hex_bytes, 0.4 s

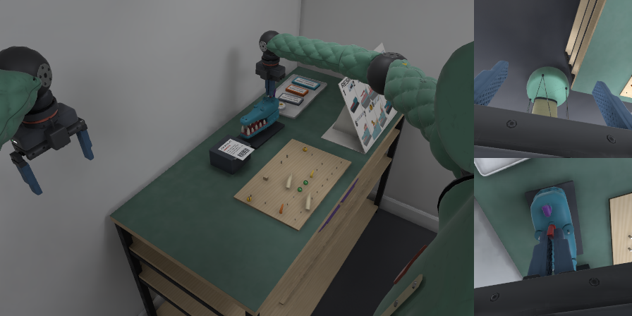R 102 835 1387, -1 100 -1, 77 0 -64, 5. L -360 508 578, 0 100 0, 58 0 81, 110. Base. Camera 1007, -2 65 76, 100 4 0

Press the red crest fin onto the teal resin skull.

7FD7F8821800800800FFF800800800800800800000800800800
